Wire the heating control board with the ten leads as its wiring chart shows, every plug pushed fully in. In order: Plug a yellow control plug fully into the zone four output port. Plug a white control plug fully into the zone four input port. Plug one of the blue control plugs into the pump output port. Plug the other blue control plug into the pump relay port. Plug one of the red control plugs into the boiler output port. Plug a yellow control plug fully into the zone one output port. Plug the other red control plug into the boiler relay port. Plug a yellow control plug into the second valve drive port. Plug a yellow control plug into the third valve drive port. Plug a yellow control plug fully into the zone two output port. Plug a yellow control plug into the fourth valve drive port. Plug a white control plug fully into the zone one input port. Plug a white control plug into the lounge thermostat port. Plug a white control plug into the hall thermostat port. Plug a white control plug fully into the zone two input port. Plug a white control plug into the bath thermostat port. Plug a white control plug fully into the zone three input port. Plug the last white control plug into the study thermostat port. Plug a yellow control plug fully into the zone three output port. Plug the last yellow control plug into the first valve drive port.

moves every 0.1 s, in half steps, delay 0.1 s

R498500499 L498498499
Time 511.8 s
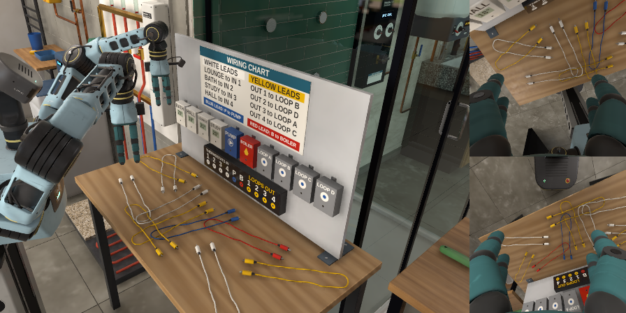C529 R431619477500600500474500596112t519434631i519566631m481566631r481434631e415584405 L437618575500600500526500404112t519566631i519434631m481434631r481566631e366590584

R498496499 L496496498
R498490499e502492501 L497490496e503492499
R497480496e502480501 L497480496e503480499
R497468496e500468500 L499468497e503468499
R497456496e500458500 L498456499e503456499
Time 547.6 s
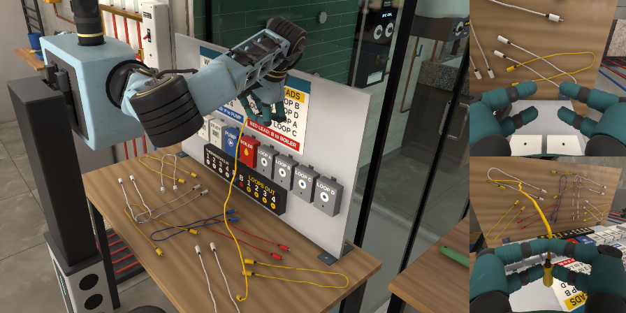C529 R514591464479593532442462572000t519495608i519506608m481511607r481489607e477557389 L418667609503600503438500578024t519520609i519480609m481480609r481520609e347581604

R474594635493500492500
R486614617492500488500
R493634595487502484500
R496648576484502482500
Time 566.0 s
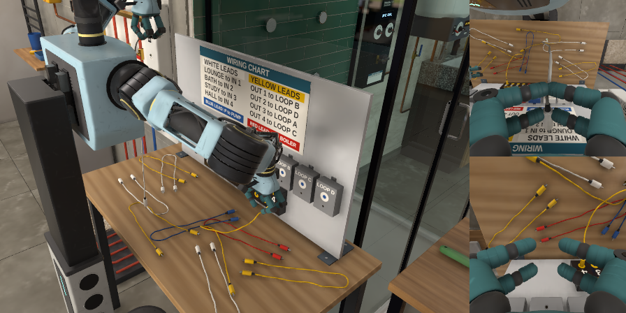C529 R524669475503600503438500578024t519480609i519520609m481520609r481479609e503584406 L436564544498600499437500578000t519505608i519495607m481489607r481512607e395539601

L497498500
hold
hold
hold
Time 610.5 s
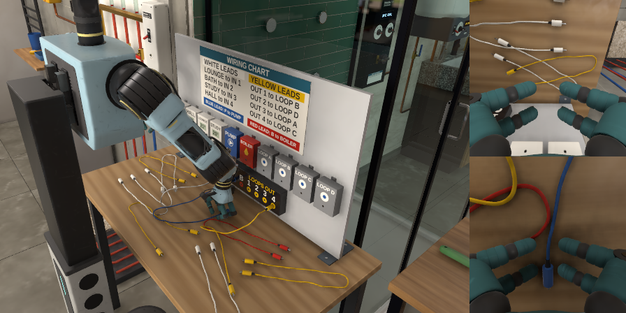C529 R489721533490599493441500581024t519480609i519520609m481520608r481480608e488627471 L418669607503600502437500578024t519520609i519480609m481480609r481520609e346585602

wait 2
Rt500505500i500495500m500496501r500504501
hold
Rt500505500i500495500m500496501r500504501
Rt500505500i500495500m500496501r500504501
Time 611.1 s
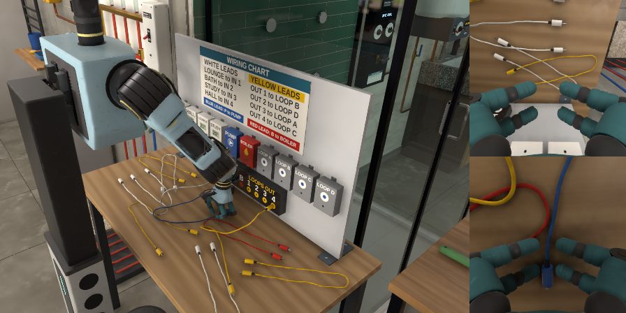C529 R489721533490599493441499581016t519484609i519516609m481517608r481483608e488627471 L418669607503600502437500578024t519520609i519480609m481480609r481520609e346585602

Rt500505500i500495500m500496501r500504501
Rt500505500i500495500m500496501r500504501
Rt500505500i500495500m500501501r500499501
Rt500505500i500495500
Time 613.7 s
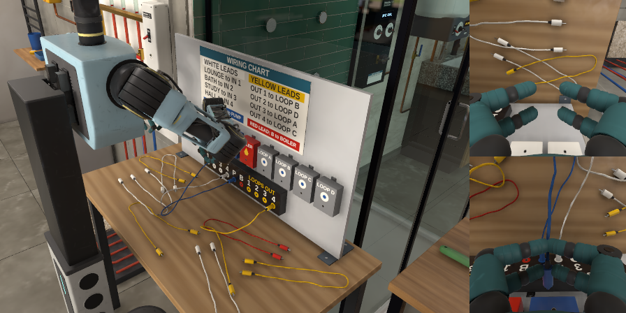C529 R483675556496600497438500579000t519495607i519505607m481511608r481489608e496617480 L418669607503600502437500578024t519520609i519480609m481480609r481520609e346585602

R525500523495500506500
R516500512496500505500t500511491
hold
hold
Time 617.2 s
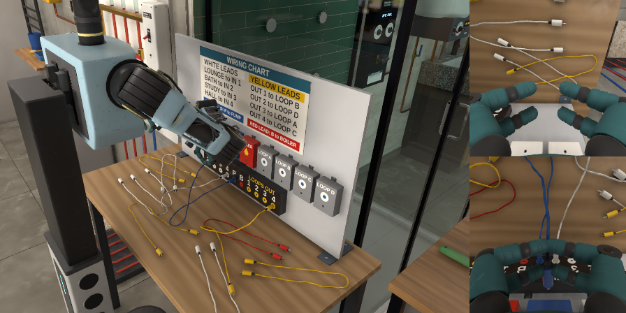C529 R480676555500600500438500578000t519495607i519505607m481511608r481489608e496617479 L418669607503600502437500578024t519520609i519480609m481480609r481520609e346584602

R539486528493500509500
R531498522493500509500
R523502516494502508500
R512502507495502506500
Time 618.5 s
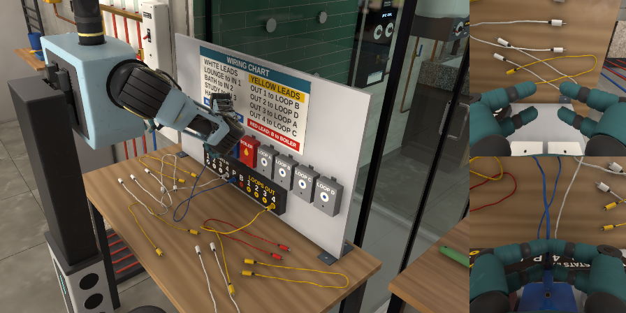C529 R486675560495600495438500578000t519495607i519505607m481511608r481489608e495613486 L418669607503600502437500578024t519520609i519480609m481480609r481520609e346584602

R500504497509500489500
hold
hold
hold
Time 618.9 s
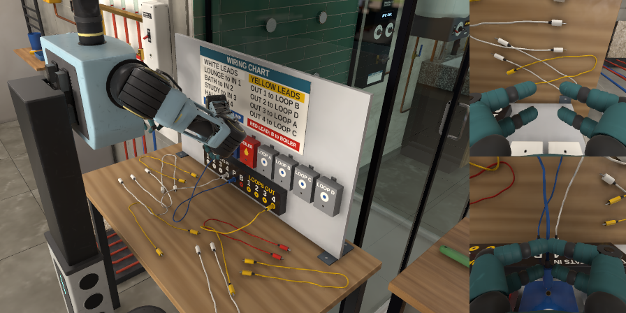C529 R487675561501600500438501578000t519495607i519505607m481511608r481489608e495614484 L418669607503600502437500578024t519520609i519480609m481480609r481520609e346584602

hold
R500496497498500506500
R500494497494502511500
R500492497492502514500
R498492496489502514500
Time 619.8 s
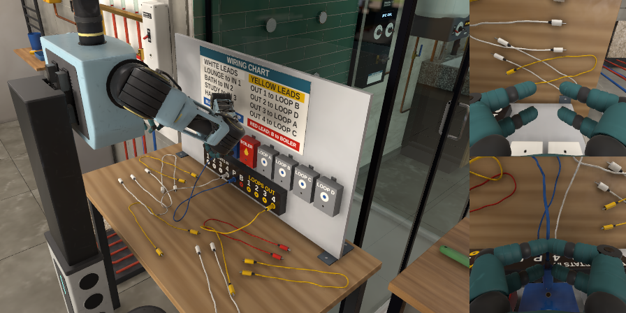C529 R486674560493600494438500579000t519495607i519505607m481511608r481489608e494613487 L418669607503600502437500578024t519520609i519480609m481480609r481520609e346584602

hold
hold
R503504500507500491500
R506508502514500483500
R507508503514500483500
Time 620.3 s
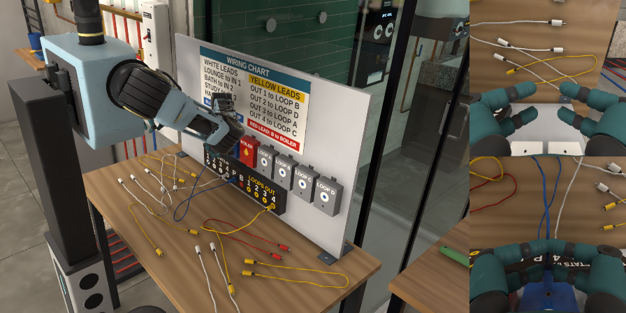C529 R487674561493600495438500579000t519495607i519505607m481511608r481489608e494613487 L418669607503600502437500578024t519520609i519480609m481480609r481520609e346584602

R507504503
R507500503
R509500505
R509498505
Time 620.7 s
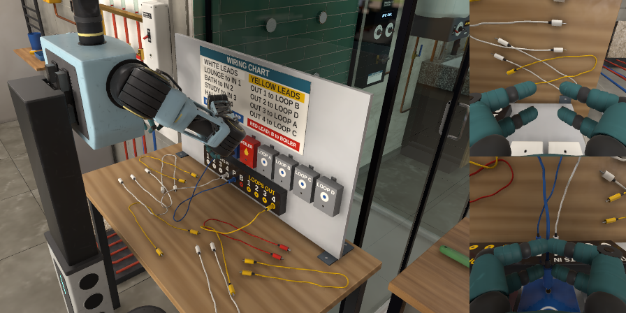C529 R488675562501600500438500579000t519495607i519505607m481511608r481489608e495614485 L418669607503600502437500578024t519520609i519480609m481480609r481520609e346584602

R509496505
R511494506
R514492508
R517494511
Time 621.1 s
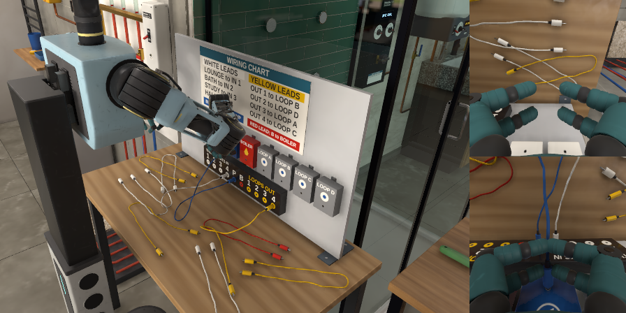C529 R489675563501600500438500579000t519495607i519505607m481511608r481489608e495613486 L418669607503600502437500578024t519520609i519480609m481480609r481520609e346584602

R520496511i500483484
R518498509
hold
R504498501
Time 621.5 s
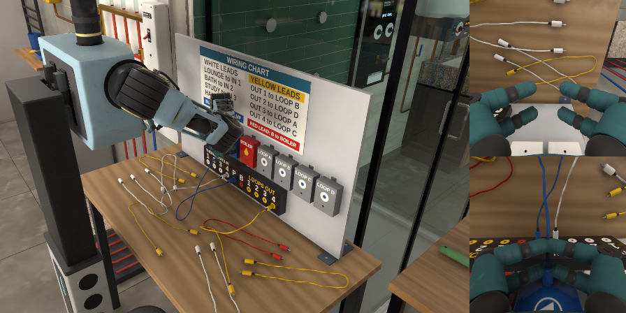C529 R491675564501600501438500579000t519495607i519505608m481511608r481488608e494612488 L417669607503600502437500578024t519520609i519480609m481480609r481520609e346585602

R499498494
R498498493
R497500495500500500500
R498498496
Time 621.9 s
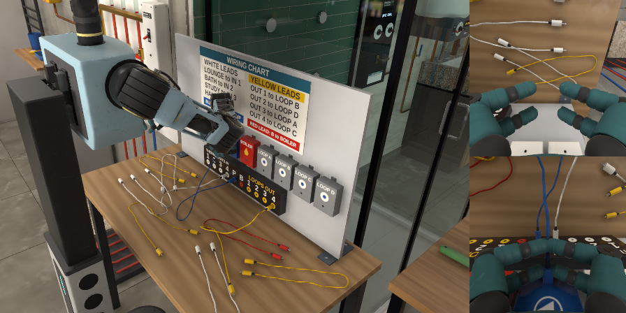C529 R491675564501600501438500579000t519495607i519505608m481511608r481488608e495612487 L418669607503600502437500578024t519520609i519480609m481480609r481520609e346585602

hold
hold
hold
hold
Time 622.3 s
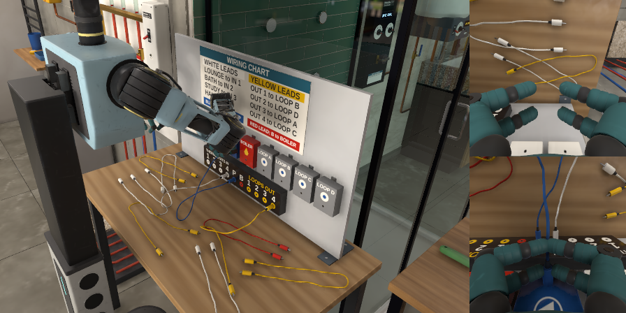C529 R491675564501600501438500579000t519495607i519505608m481511608r481488608e495612487 L418669607503600502437500578024t519520609i519480609m481480609r481520609e346584602

hold
R499498494
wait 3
Rt500509492i500486486m500483486r500517486
Rt500500497i500496494m500492493r500508493
R498498496t500489501i500510500m500504500r500496500
Rt500486502i500515502m500509501r500492501
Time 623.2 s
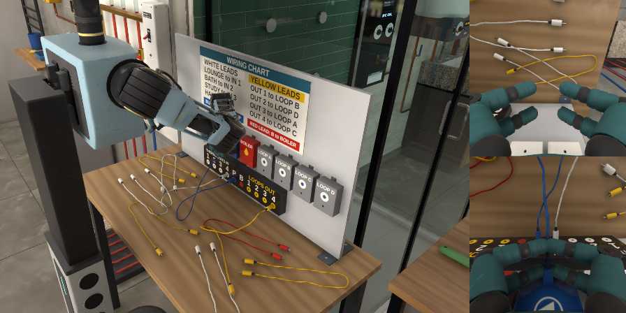C529 R491675564501600501438500579000t519493607i519505607m481512608r481488608e495612487 L418669607503600502437500578024t519520609i519480609m481480609r481520609e345584602

Rm500509501r500491501
Rt500494501
R500498497m500502500r500497500
hold
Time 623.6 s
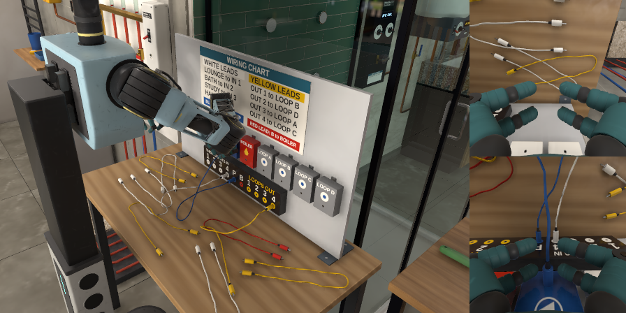C529 R490675563501600501438500579023t519480609i519519609m481521609r481479609e495612487 L418669607503600502437500578024t519520609i519480609m481480609r481520609e345584602

Rr500501500
hold
R497494495
R493488492501500498500
R487476482502502497500
R478466464504508495500
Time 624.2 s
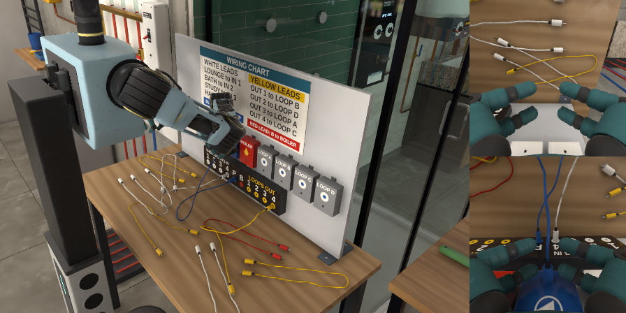C529 R490674563501600501438500579024t519480609i519520609m481520609r481480609e495613486 L418669607503600502437500578024t519520609i519480609m481480609r481520609e346584602

R480470433504522495500
R496490397503542500500
R524508368502556501500e535526379
R554518356499564504500e536516365
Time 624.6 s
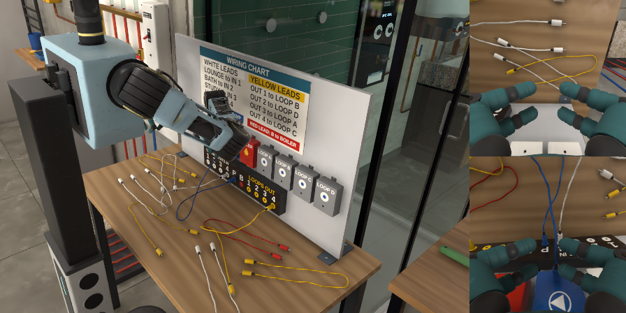C529 R488670555504600503446500584024t519480609i519520609m481520609r481480609e499615478 L418669607503600502437500578024t519520609i519480609m481480609r481520609e346584602

R576518353499564504500
R588516355498564506500
R591516358499564504500
R594516357499564504500
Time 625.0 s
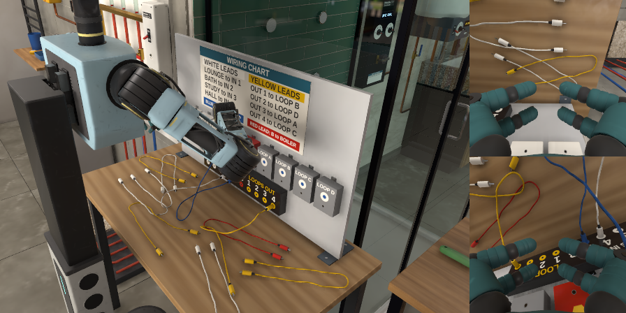C529 R497672533503600503478498597024t519480609i519520609m481520609r481480609e504617455 L418669607503600502437500578024t519520609i519480609m481480609r481520609e346584602

R594514357498562503500
R594514357499562504500
R592514359499562504500
R592514359499562504500
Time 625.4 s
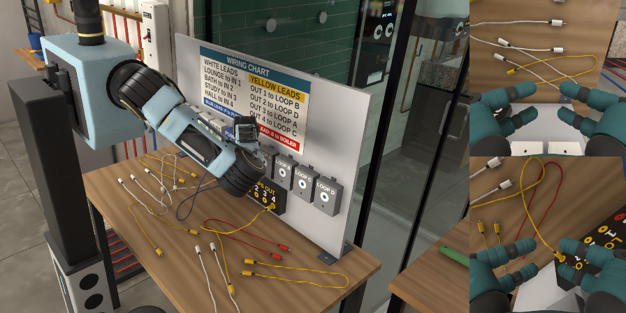C529 R512675511501600502512498599024t519480609i519520609m481520609r481480609e505612434 L418669607503600502437500578024t519520609i519480609m481480609r481520609e345584602

R589526366498560503500
R581550376498556503500
R563584402499544502500
R540620437500528500500
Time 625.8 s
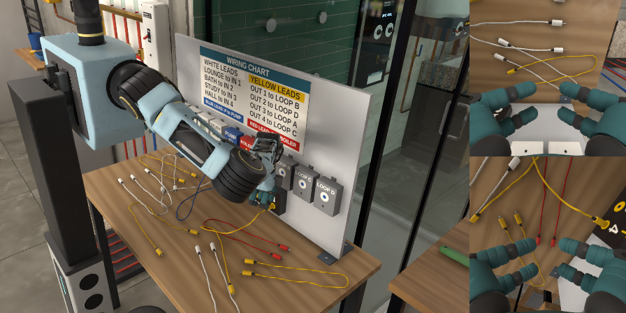C529 R527679490499600502544499590024t519480609i519520609m481520609r481480609e503604419 L418669607503600502437500578024t519520609i519480609m481480609r481520609e346584602

R521636468500514500500
R504638488
R500614497
R494586501
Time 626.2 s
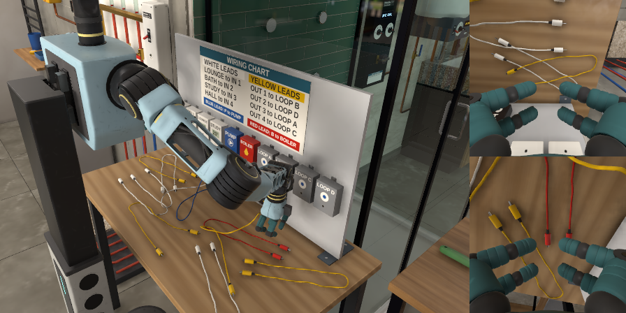C529 R533699482497600502556500583024t519480609i519520609m481520609r481480609e501610420 L418669607503600502437500578024t519520609i519480609m481480609r481520609e346585602

R494554501
hold
hold
hold
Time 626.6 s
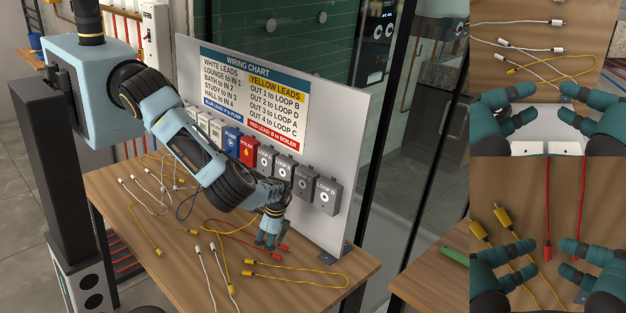C529 R532710482498600502556500583024t519480609i519520609m481520609r481480609e499615425 L418669607503600502437500578024t519520609i519480609m481480609r481520609e346585602

hold
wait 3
R499500502
hold
hold
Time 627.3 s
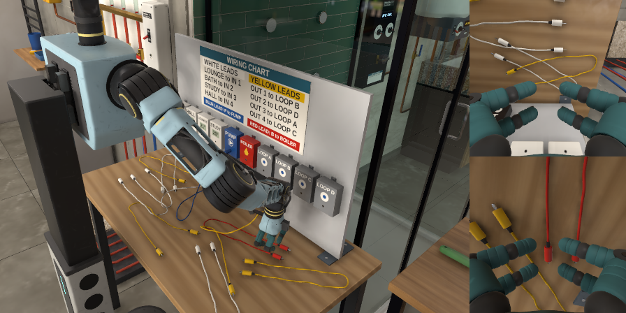C529 R532710482498600502556500583024t519480609i519520609m481520609r481480609e498616425 L418669607503600502437500578024t519520609i519480609m481480609r481520609e346585602

hold
R500508500
R498516499
R498534499
R497546498498498499500
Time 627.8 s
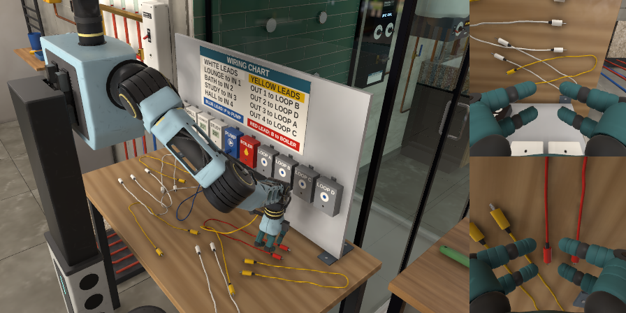C529 R532712482498600502556500583024t519480609i519520609m481520609r481480609e498616426 L418669607503600502437500578024t519520609i519480609m481480609r481520609e346585602

R497552498
R498546499
R498536499
R498524499
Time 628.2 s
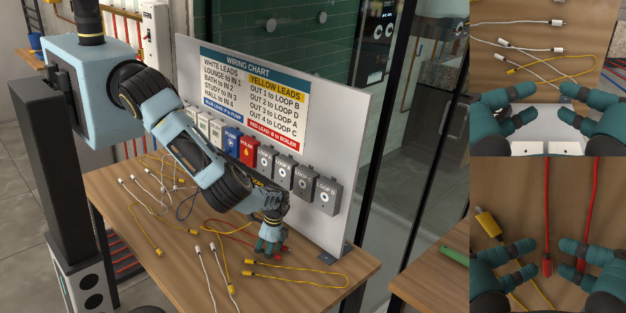C529 R532719482498600501555500584024t519480609i519520609m481520609r481480609e497620430 L418669607503600502437500578024t519520609i519480609m481480609r481520609e346585602

hold
hold
Rm500500501
Rr500499501
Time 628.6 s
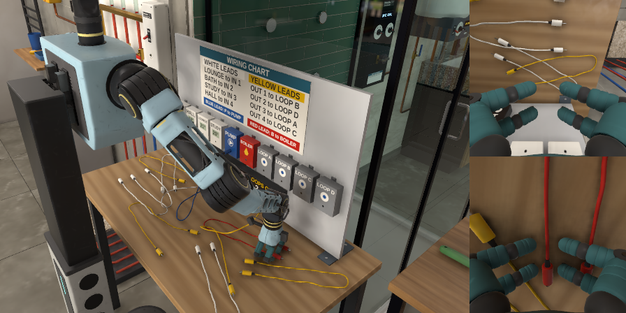C529 R532722482499600501555500584024t519480609i519520609m481520608r481480608e496621432 L418669607503600502437500578024t519520609i519480609m481480609r481520609e346585602

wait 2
Rt500505500i500495500m500496501r500504501
hold
Rt500505500i500495500m500496500r500504500
Rt500505500i500495500m500496500r500504500
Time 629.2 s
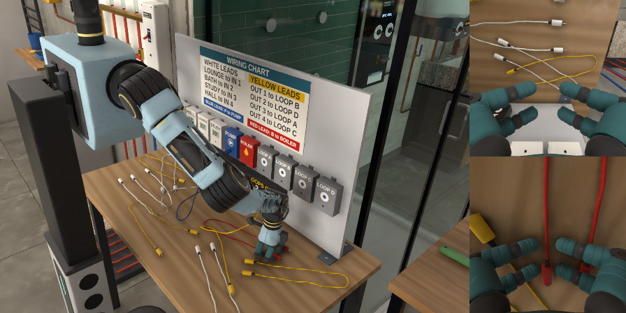C529 R532722482499600501555500584016t519484609i519516609m481517609r481483609e496621432 L418669607503600502437500578024t519520609i519480609m481480609r481520609e346585602

Rt500505500i500495500m500496500r500504500
Rt500505501m500496501r500504501
Rt500505500i500495500m500501501r500499501
Rt500505501i500495501
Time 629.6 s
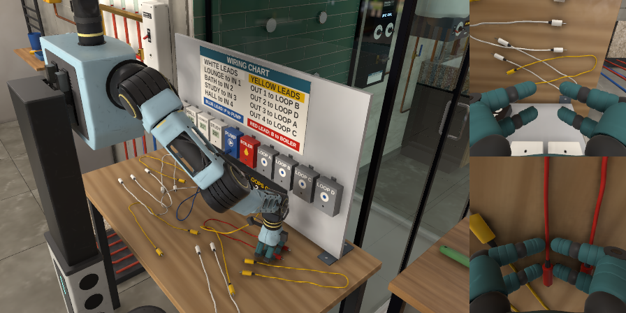C529 R532722482499600501555500584005t519490609i519511609m481513609r481487609e496621432 L418669607503600502437500578024t519520609i519480609m481480609r481520609e346585602

Rt500505500i500495500
Rt500505500i500495500
Rt500505500i500495500
Rt500503498i500495497m500496498r500504498
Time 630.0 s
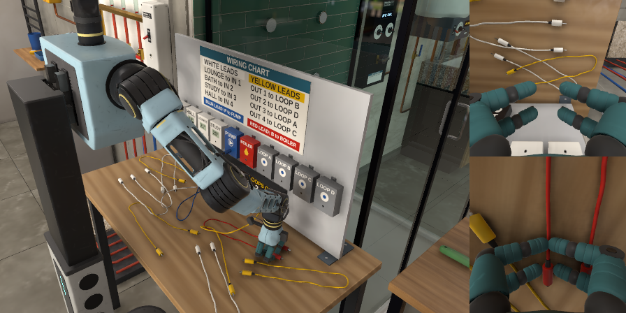C529 R532722482499600501555500584000t519494610i519508610m481515609r481485609e496621432 L418669607503600502437500578024t519520609i519480609m481480609r481520609e346585602

Rt500508492i500487489m500487491r500513491
Rt500513487i500481481m500481484r500519484
Rt500514487i500480480m500481484r500519484
Rt500513488r500518485
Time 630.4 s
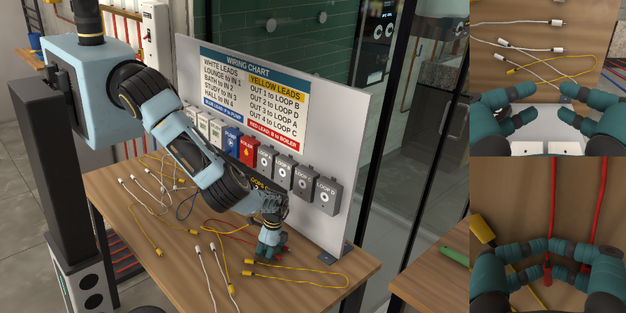C529 R532722482499600501555500584000t519495609i519507608m481511607r481488607e496621432 L418669607503600502437500578024t519520609i519480609m481480609r481520609e346585602

Ri500481482m500483486
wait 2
R498490499e508490496
R496474499500498497500
R494444501497496495500
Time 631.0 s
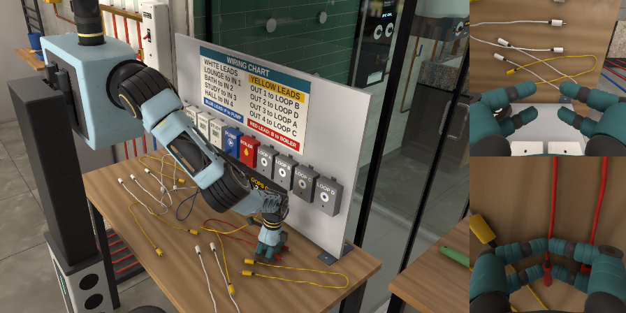C529 R532722482499600501555500584000t519495609i519507608m481511607r481489607e496621432 L418669607503600502437500578024t519520609i519480609m481480609r481520609e346585602

R492412501496492492500m500483485
R486380502495482493500
R483354502497472495500
R479338504497462498500
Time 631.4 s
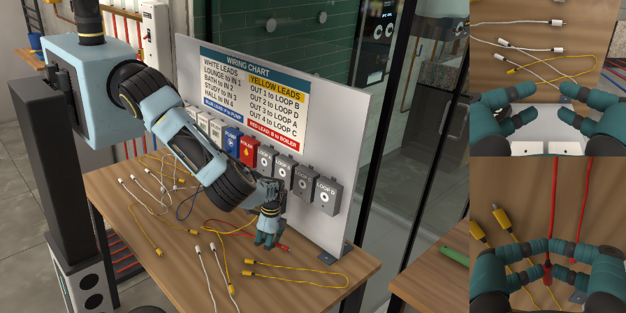C529 R531708483503600499550499587000t519495609i519506608m481511607r481489607e499615425 L418669607503600502437500578024t519520609i519480609m481480609r481520609e346584602

R476330504500454500500
R476326504499450502500
R473324504499450502500
R475324503499448502500
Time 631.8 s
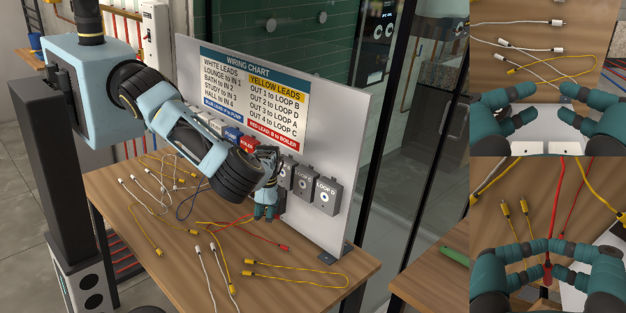C529 R527681484505600500528499596000t519495609i519506608m481511607r481489607e503602416 L418669607503600502437500578024t519520609i519480609m481480609r481520609e346585602

R475324503499448502500
R478324503499448502500
R478324503499448502500
R478324503499448502500
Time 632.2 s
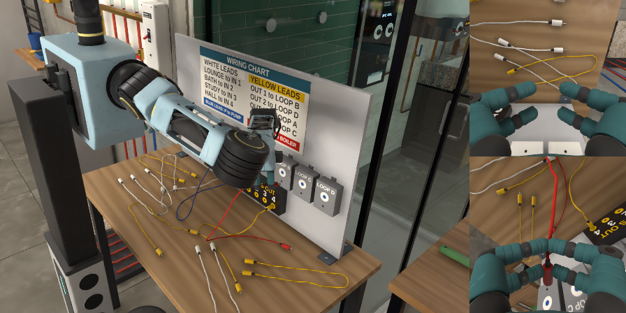C529 R524653485505600501500499600000t519495608i519506608m481511607r481489607e504590410 L418669607503600502437500578024t519520609i519480609m481480609r481520609e346585602

R479326501499450502500
R480324502498450503500
R484324500499450502500
R486324499499450502500e528486535
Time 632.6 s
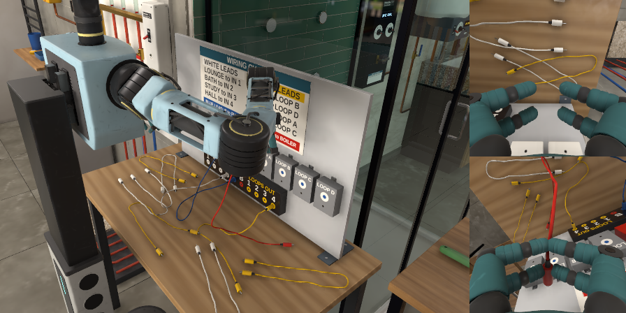C529 R521625485505600502473499596000t519495608i519506608m481511607r481489607e505582409 L418669607503600502437500578024t519520609i519480609m481480609r481520609e346585602

R491326495499452502500e533474542
R495340493499456502500e532452541
R498356493499464502500e523430529 Le500502500
R498378493499472502500e510418516 Le500500500
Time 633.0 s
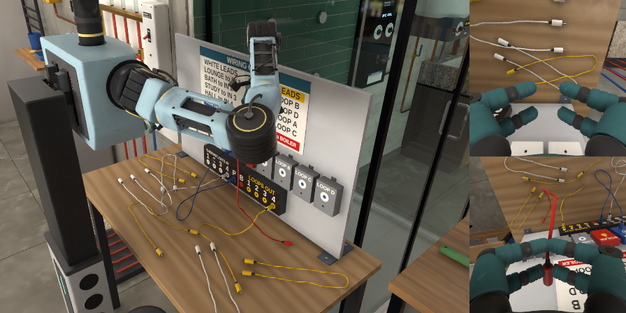C529 R520599485504600503449499586000t519495608i519506608m481511607r481489607e510578414 L418669607503600502437500578024t519520609i519480609m481480609r481520609e346585602

R498396493500480500500e501416508
R498414493500486500500e497424507
R499428494e493434505
R500432497500494500500e490436503
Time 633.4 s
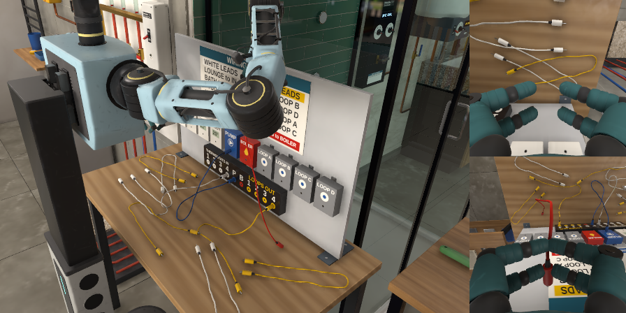C529 R520583485503600503440499580000t519495608i519506608m481511607r481489607e511566416 L418669607503600502437500578024t519520609i519480609m481480609r481520609e346585602

R498430499500496500500e488434506
R498426499e485432506
R497426498e481432505
R498436496e482442503
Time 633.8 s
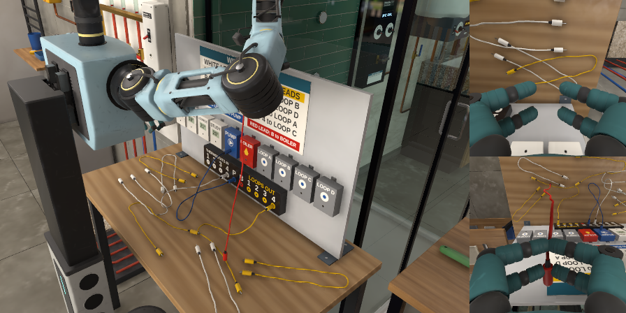C529 R520572485503600503438499579000t519495608i519506608m481511607r481489607e509555417 L418669607503600502437500578024t519520609i519480609m481480609r481520609e346585602

R498452496e485456503
R498470496e490474503
hold
hold
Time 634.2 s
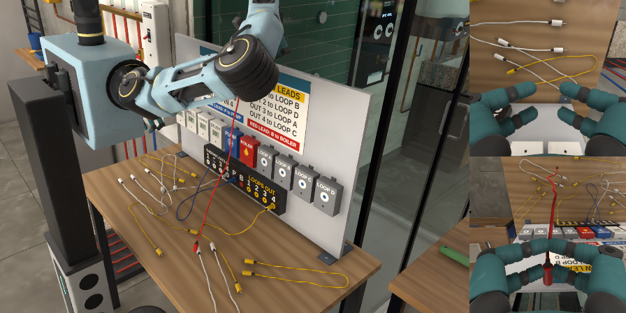C529 R520564484503600503438499579000t519495608i519506608m481511607r481489607e507547417 L418669607503600502437500578024t519520609i519480609m481480609r481520609e346585602

hold
hold
hold
hold
